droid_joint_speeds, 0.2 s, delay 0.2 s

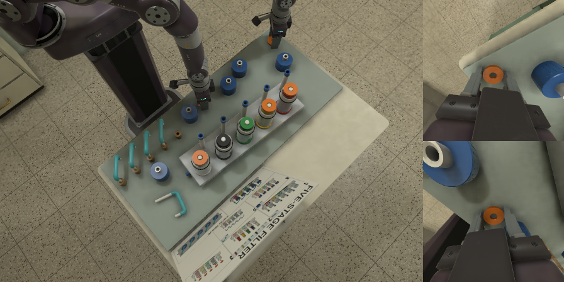R joints -49 79 27 68 -2 5 -10, 301 86 865, 1 0 -100, 87 -49 1, 46. L joints 50 80 24 70 -1 6 1, 295 471 865, -1 0 -100, 77 -64 0, 49. Torso joints 977. Base. Camera 716 -197 1854, -27 19 -95, 67 74 -4

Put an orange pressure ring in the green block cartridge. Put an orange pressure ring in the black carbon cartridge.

[-0.01, 0.00, 0.00, 0.00, 0.02, 0.00, -0.01, 0.67, 0.00, -0.01, 0.02, 0.01, -0.11, -0.06, 0.11, 0.67, 0.000, 0.000, 0.000, 0.00]
